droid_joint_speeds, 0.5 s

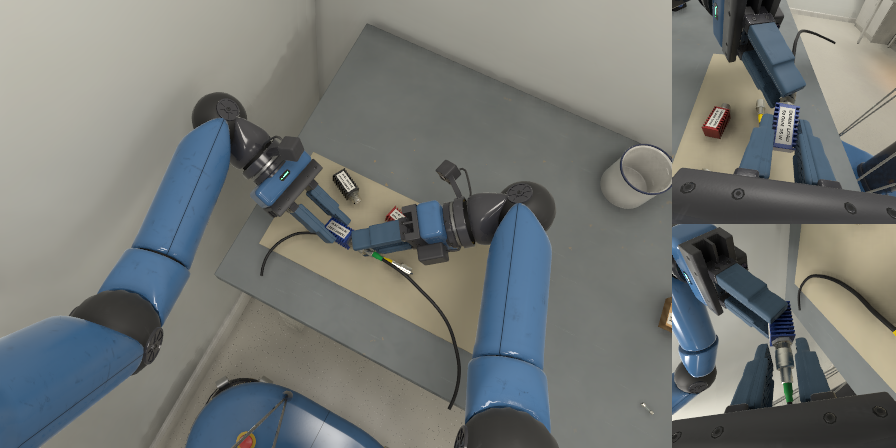R joints -12 32 45 60 -103 161, 482 66 113, -50 76 -43, 21 -37 -90, 26. L joints 13 16 68 61 -108 74, 484 120 103, -16 -89 -42, -98 17 0, 24. Torso joints 762. Base. Camera 268 3 871, 27 14 -95, 48 -88 0

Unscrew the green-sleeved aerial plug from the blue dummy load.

[0.00, -0.01, 0.03, 0.00, 0.00, 0.00, 1.00, 0.00, 0.00, 0.00, 0.00, 0.00, 0.00, 1.00, 0.000, 0.000, 0.000, 0.000]
